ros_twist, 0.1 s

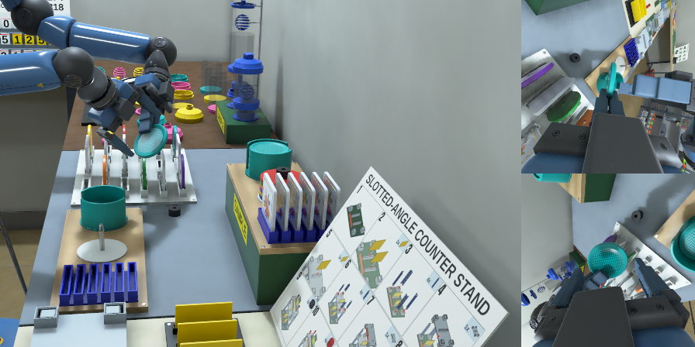R 489 -149 176, 55 43 -71, -57 -43 -70, 94. L 506 -99 162, -17 -77 -62, -56 -44 70, 8. Base. Camera 463 -1539 630, 19 91 -37, 98 -19 5

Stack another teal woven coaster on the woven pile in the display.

right_twist: {linear: {x: 0.015, y: 0.012, z: -0.012}, angular: {x: 0.00, y: 0.00, z: 0.00}}
right_gripper: {position: 0.094}
left_twist: {linear: {x: -0.001, y: -0.010, z: 0.014}, angular: {x: 0.00, y: 0.00, z: 0.00}}
left_gripper: {position: 0.000}
cmd_vel: {linear: {x: 0.000, y: 0.000}, angular: {z: 0.00}}
